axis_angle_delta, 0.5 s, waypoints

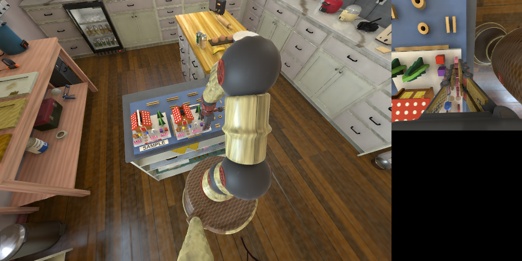R 355 -195 68, 0 1 -100, -94 35 0, 6. Base. Camera 26 150 836, 39 -31 -87, -62 -79 0

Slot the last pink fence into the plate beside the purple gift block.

position: 0.0 0.2 -1.5; rotation: -0.79 0.62 -0.04 0.6; gripper: 0.0
base: 0.0 0.0 0.0
